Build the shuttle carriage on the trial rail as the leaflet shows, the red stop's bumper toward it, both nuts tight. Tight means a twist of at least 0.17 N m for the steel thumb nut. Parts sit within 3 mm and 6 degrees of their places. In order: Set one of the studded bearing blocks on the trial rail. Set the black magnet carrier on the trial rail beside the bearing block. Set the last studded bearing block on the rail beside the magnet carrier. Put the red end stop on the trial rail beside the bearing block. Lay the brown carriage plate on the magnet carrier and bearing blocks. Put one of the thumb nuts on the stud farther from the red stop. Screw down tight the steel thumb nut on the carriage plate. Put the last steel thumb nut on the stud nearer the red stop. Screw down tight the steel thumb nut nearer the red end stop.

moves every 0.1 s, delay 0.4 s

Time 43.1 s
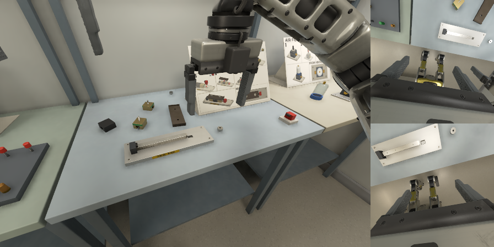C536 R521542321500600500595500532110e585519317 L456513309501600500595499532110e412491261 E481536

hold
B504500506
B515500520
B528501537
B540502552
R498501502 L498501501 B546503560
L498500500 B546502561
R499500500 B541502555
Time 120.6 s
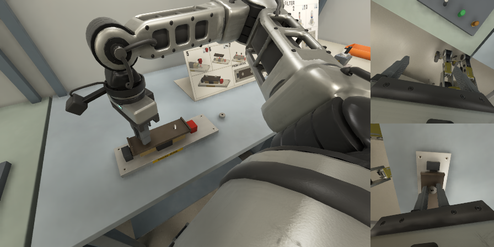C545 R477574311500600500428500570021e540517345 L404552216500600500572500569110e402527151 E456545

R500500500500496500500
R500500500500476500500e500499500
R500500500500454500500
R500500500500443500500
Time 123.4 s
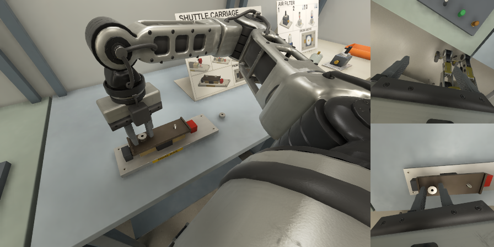C545 R477574311500600500571500570031e539527346 L404552216500600500572500569110e402527151 E456545

R500500500500473500469
R500500500500486500500
hold
hold
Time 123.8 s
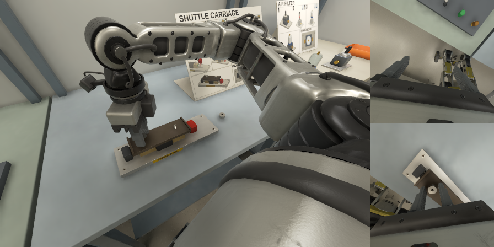C545 R477574310500600500494500600031e539529346 L404552216500600500572500569110e402527151 E456545

R500500500500505500500
R500500500500525500500e501496500
R500501500500546500500
R500501500500556500500
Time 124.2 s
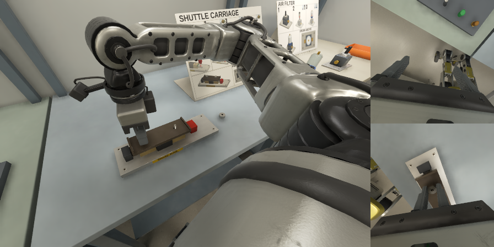C545 R477574311500600500468500595021e539529346 L404552216500600500572500569110e402527151 E456545

R500500500500558500500e502494500
R500500500500558500500
R500501500500558500500
R500501500500558500500
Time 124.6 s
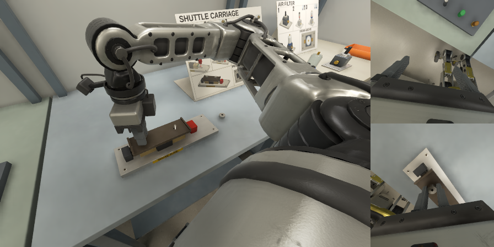C545 R477574311500600500503500600021e539529346 L404553216500600500572500569110e402527151 E456545

R500501500500558500500
R500501500500558500500e502494500
R500500500500558500500
R500501500500558500500
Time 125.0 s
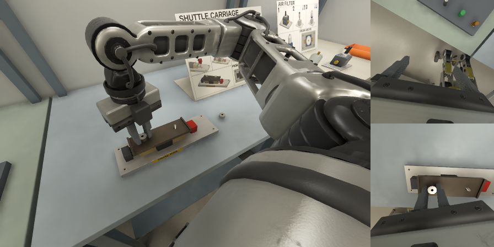C545 R477574310500600500578500563021e539527346 L404552216500600500572500569110e402527151 E456545

R500501500500558500500
R500501500500559500500
R500501500500559500500e501493499
R500501500500558500500
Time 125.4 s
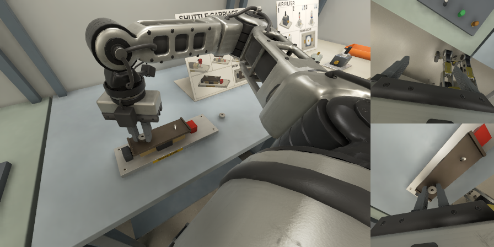C545 R477574310500600500598500481021e539525346 L404553216500600500572500569110e402527151 E456545

R500501500500558500500
R500501500500558500500
R500501500500558500500
R500501500500558500500e501493499
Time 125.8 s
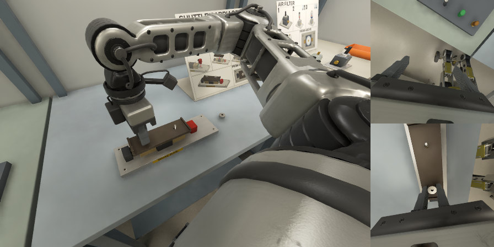C545 R477574310500600500558500419021e540523346 L404553216500600500572500569110e402527151 E456545

R500501500500558500500
R500501500500558500500
R500501500500558500500
R500501500500558500500
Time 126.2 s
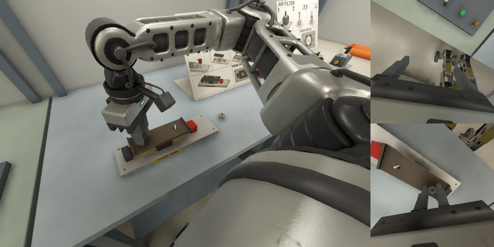C545 R477574311500600500466500406021e540522346 L404552216500600500572500569110e402527151 E456545

R500501500500558500500e501494499
R500501500500559500500
R500501500500556500500
R500500500500543500500
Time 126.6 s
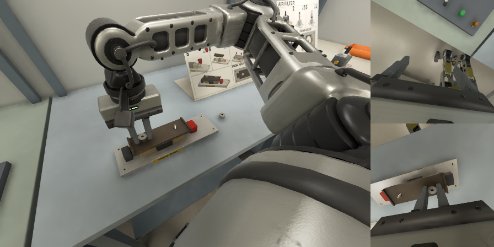C545 R477574311500600500410500455021e540519345 L404552216500600500572500569110e402527151 E456545

R500500500500528500500
R500500500500513500500
R500500500500504500500
hold
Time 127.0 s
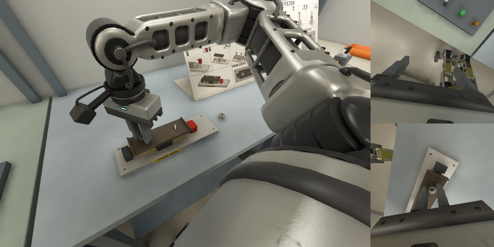C545 R477574311500600500408500540021e540517345 L404552216500600500572500569110e402527151 E456545

hold
R500500500500500500514
R500500500500500500510
hold
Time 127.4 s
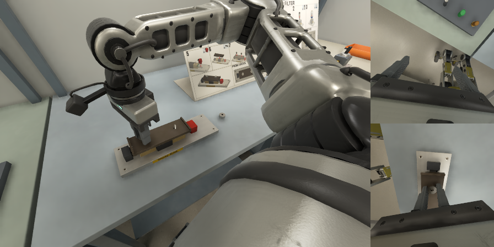C545 R477574311500600500428500569021e540517345 L404552216500600500572500569110e402527151 E456545

hold
R500500500500487500500
R500500500500464500500e499501500
R500500500500448500500
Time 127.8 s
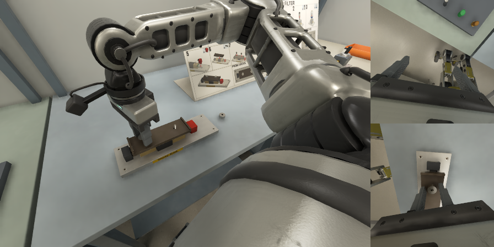C545 R477574311500600500428500569031e540517345 L404552216500600500572500569110e402527151 E456545

R500501500500442500500
R500501500500442500500
R500500500500442500500e499502500
R500500500500442500500
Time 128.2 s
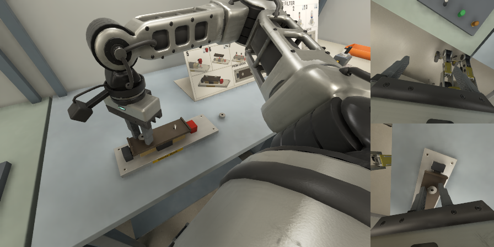C545 R477574311500600500409500541031e540517345 L404552216500600500572500569110e402527151 E456545

R500500500500442500500
R500500501500442500500
R500500500500442500500
R500500500500442500500e499502500
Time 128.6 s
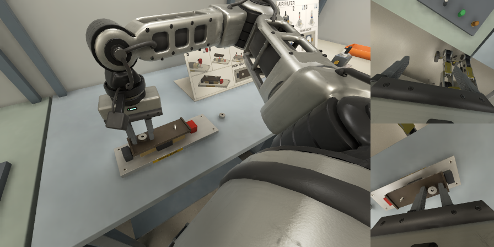C545 R477574310500600500410500457031e540519345 L404552216500600500572500569110e402527151 E456545

R500500500500441500500
R500500500500442500500
R500500500500442500500
R500500500500442500500
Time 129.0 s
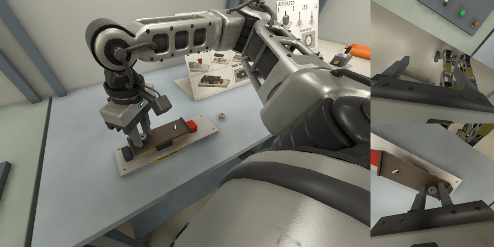C545 R477574310500600500475500403031e540522346 L404552216500600500572500569110e402527151 E456545

R500500500500442500500e500501500
R500500500500442500500
R500500500500442500500
R500500500500442500500
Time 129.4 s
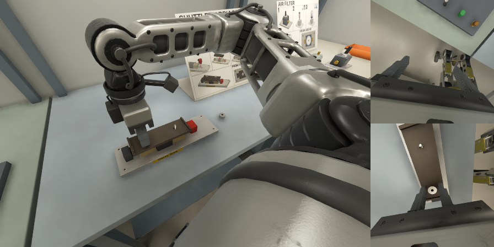C545 R477574311500600500558500418031e539524346 L404552216500600500572500569110e402527151 E456545

R500500500500442500500
R500500500500442499500
R500500500500442499500e498502500
R500500500500442500500
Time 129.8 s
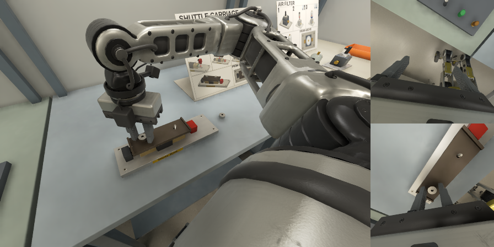C545 R477574311500600500600500491031e539525346 L404552216500600500572500569110e402527151 E456545

R500500500500442500500
R500500500500442500500e500501500
R499500500500441500500
R500500500500450500500
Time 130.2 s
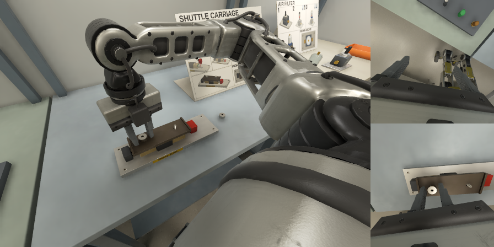C545 R477574311500600500579500562031e539527346 L404552216500600500572500569110e402527151 E456545

R500501500500465500500
R500500500500480500469
R500500500500492500500
hold
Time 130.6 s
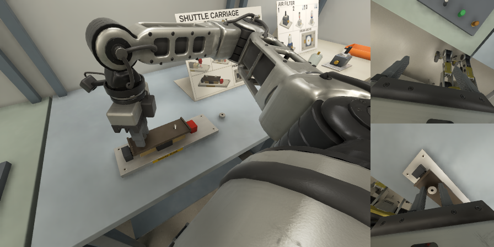C545 R477574311500600500504500600031e539528346 L404552216500600500572500569110e402527151 E456545

R500500500500500500500
R500500500500513500500
R500500500500536500500
R500500500500552500500e501495500
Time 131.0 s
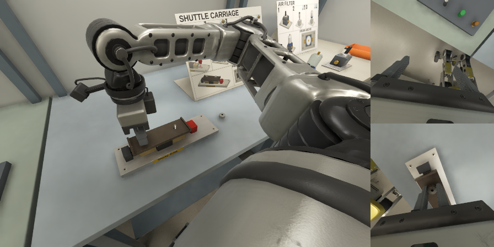C545 R477574311500600500469500595021e539529346 L404552216500600500572500569110e402527151 E456545

R500500500500557500500
R500500500500558500500
R500500500499559500500
R500500500499559500500e501493499
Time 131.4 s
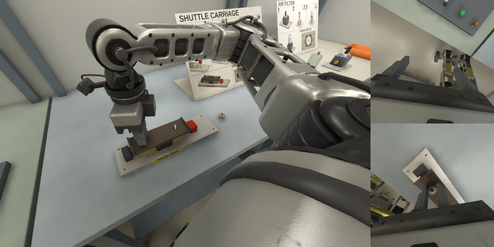C545 R477574311500600500503500600021e539529346 L404552216500600500572500569110e402527151 E456545

R500500500500558500500
R500500500500558500500
R500500500500558500500
R500500500500558500500
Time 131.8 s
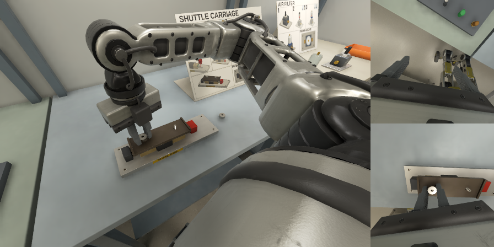C545 R477575311500600500578500562021e539528346 L404553216500600500572500569110e402527151 E456545

R500500500500558500500
R500500500500558500500e500494499
R500500500500558500500
R500500500500558500500
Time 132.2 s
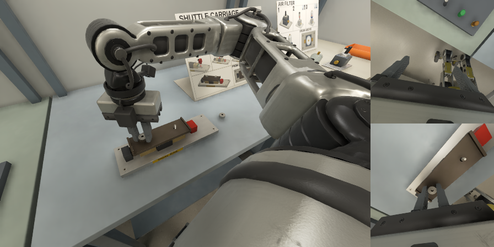C545 R477574311500600500598500481021e539525346 L404552216500600500572500569110e402527151 E456545

R500500500500559500500
R500500500500559500500e499493498
R500500500500558500500
R500500500500558500500
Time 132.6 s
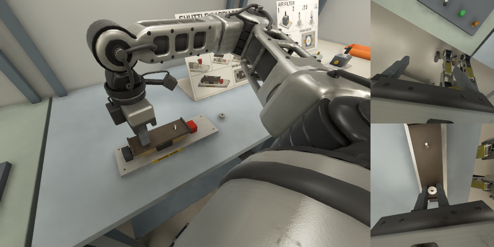C545 R477575311500600500549500413021e540524346 L404553216500600500572500569110e402527151 E456545

R500500500500558500500
R500500500500558500500
R500500500500558500500e499492498
R500500500500558500500
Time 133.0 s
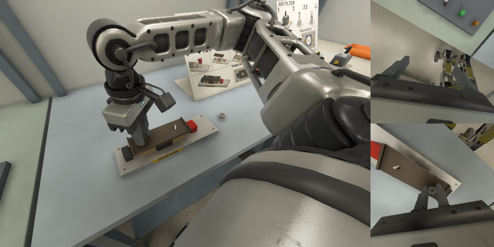C545 R477574311500600500476500403021e540522346 L404552216500600500572500569110e402527151 E456545

R500500500500558500500
R500500500500559500500
R500500500500559500500
R500500500500550500500e499493498
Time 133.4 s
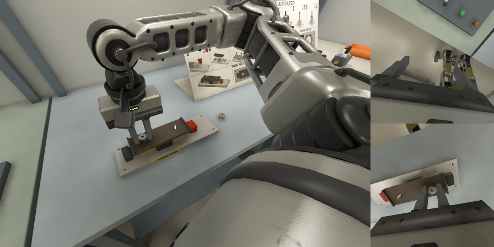C545 R477575310500600500406500466021e540520345 L404552216500600500572500569110e402527151 E456545

R500500500500535500500
R500500500500520500500
R500500500500508500500
hold
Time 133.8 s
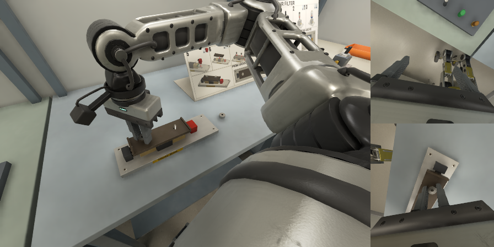C545 R477575310500600500413500549021e540518345 L404552216500600500572500569110e402527151 E456545

R500500500500500500500
hold
R500500500500500500515
R500500500500500500510
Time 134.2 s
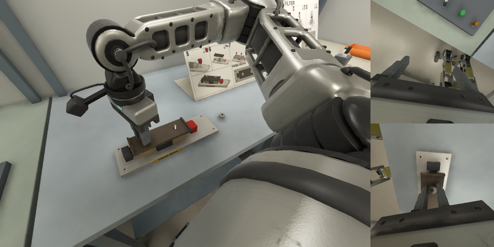C545 R477575311500600500428500569021e540516345 L404552216500600500572500569110e402527151 E456545

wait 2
R500500500500488500500
R500500500500466500500
R500500500500450500500
R500500500500445500500
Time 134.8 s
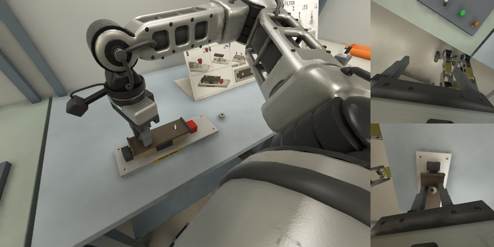C545 R477575311500600500428500569031e540516345 L404552216500600500572500569110e402527151 E456545

R500500500500445500500e500504501
R500500500500445500500
R500500500500445500500
R500500501500445500500
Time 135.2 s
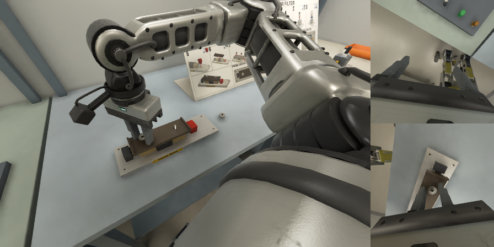C545 R477575310500600500406500533031e540518345 L404552216500600500572500569110e402527151 E456545

R500500501500445500500e500502500
R500500500500445500500
R500500499500445500500
R500500500500445500500
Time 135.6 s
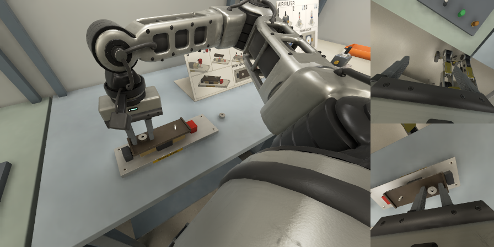C545 R477575310500600500412500453031e540520345 L404553216500600500572500569110e402527151 E456545

R500500500500445500500
R500500500500445500500e501502501
R500500500500445500500
R500500500500445500500
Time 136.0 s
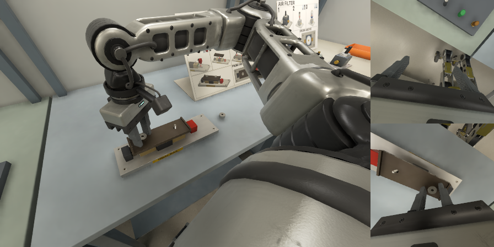C545 R477574311500600500474500403031e540522346 L404552216500600500572500569110e402527151 E456545

R500500500500445500500
R500500500500445500500e500501500
R500500500500445500500
R500500500500445500500
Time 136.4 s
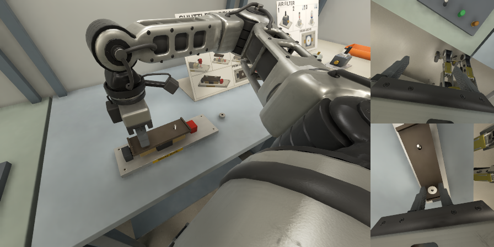C545 R477575311500600500553500415031e540524346 L404553216500600500572500569110e402527151 E456545

R500500500500445500500
R500500500500445500500
R500500500500445500500e500501500
R500501500500445499500
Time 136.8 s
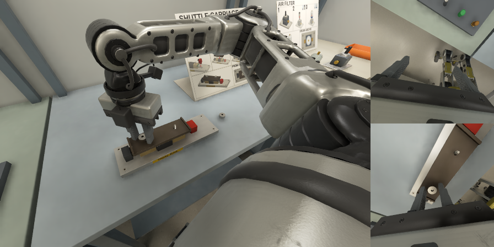C545 R477575311500600500596500471031e539525346 L404552216500600500572500569110e402527151 E456545

R500500500500452500500
R500500500500466500500
R500500500500480500469
hold
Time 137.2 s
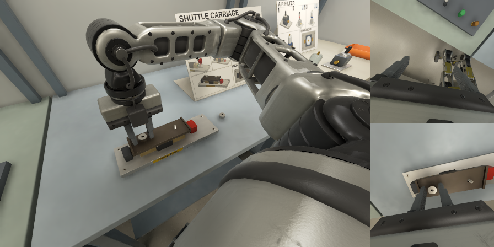C545 R477574311500600500581500559031e539527346 L404552216500600500572500569110e402527151 E456545

hold
hold
R500500500500513500500
R500500500500536500500
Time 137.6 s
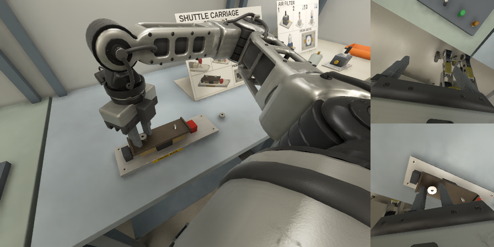C545 R477574311500600500539500592031e539528346 L404552216500600500572500569110e402527151 E456545

R500500500500552500500e502494500
R500500500500557500500
R500500500500558500500
R500500500500558500500
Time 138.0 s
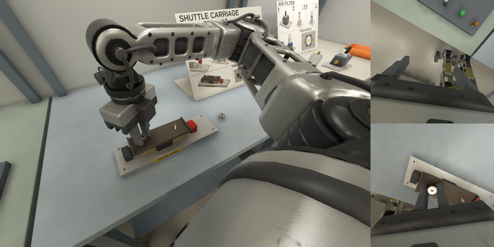C545 R477574311500600500545500590021e539528346 L404552216500600500572500569110e402527151 E456545

R500500500500558500500
R500500500500558500500e500494499
R500500500500558500500
R500500500500558500500
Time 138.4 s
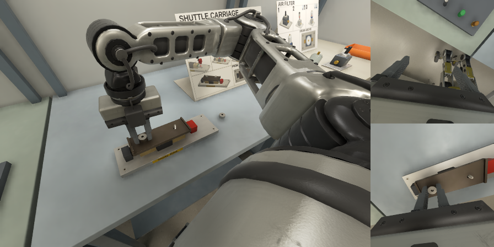C545 R477575311500600500596500529021e539526346 L404552216500600500572500569110e402527151 E456545

R500500500500557500500
R500499500500557500500e500494499
R500499500500558500500
R500499500500558500500
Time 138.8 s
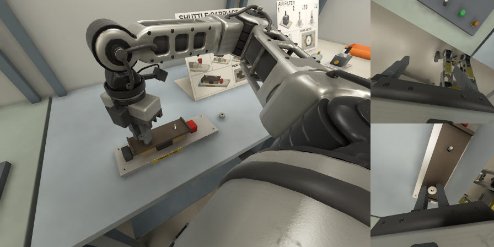C545 R477574311500600500590500456021e540524346 L404552216500600500572500569110e402527151 E456545

R500499500500558500500
R500500500500558500500e500494499
R500500500500559500500
R500500500500559500500
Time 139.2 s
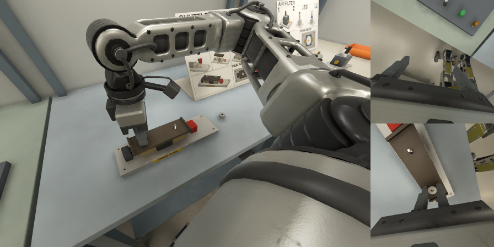C545 R477574310500600500515500401021e540523346 L404552216500600500572500569110e402527151 E456545

R500500500500559500500
R500500500500558500500e500491498
R500500500500558500500
R500499500500558500500
